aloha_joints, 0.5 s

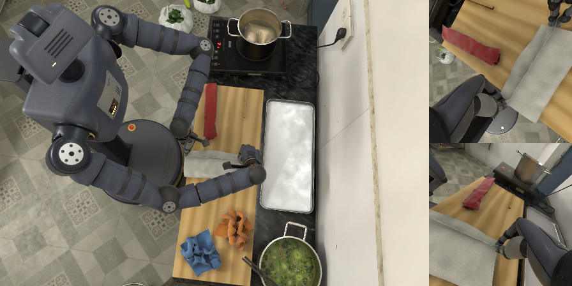R joints 56 13 -52 52 84 -81 -62, 577 -53 802, -18 -1 -98, -1 100 -1, 0, tips 12 41 125, 17 50 125, 6 45 63, -11 43 56, -22 42 51. L joints 67 12 -97 108 63 -90 169, 355 -60 802, -16 -52 -84, -29 -79 55, 0, tips 16 -41 125, 16 -52 126, 6 -45 62, -10 -43 56, -22 -42 51. Torso joints 681. Base. Camera 507 -388 2007, -4 30 -95, 99 14 1
[1.170, 0.204, -1.696, 1.884, 1.101, -1.566, 2.956, 0.00, 0.016, -0.041, 0.125, 0.016, -0.052, 0.126, 0.006, -0.045, 0.062, -0.010, -0.043, 0.056, -0.022, -0.042, 0.051, 0.978, 0.230, -0.904, 0.906, 1.463, -1.421, -1.089, 0.00, 0.012, 0.041, 0.125, 0.017, 0.050, 0.125, 0.006, 0.045, 0.063, -0.011, 0.043, 0.056, -0.022, 0.042, 0.051, 0.681, 0.000, 0.000, 0.000]

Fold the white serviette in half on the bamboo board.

[1.093, 0.232, -1.688, 1.881, 1.013, -1.585, 2.973, 0.00, 0.016, -0.052, 0.121, 0.018, -0.040, 0.122, 0.006, -0.045, 0.063, -0.011, -0.043, 0.056, -0.021, -0.041, 0.051, 0.978, 0.175, -0.945, 0.848, 1.412, -1.383, -1.082, 0.00, 0.016, 0.052, 0.122, 0.018, 0.041, 0.122, 0.006, 0.044, 0.063, -0.011, 0.043, 0.056, -0.022, 0.042, 0.051, 0.681, 0.000, 0.000, 0.000]
